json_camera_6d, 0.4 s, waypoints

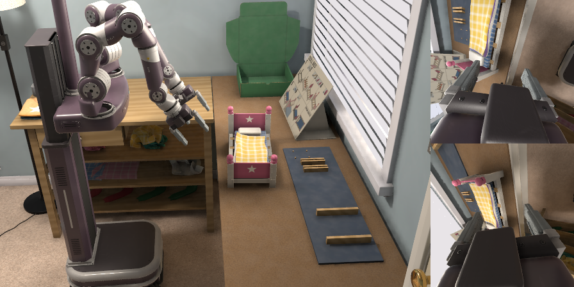R -78 -34 1875, 60 69 40, -80 51 31, 94. L -76 -122 2032, 58 76 28, -81 52 27, 94. Base. Camera 1876, -2 -86 -50
{"right": {"position": [-0.078, -0.034, 1.875], "rotation": [-0.010, 0.511, -0.860, -0.803, 0.508, 0.311], "gripper": 0.094}, "left": {"position": [-0.076, -0.122, 2.032], "rotation": [-0.059, 0.387, -0.920, -0.810, 0.520, 0.271], "gripper": 0.094}, "base": [0.000, 0.000, 0.000]}

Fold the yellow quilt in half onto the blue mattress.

{"done": true}
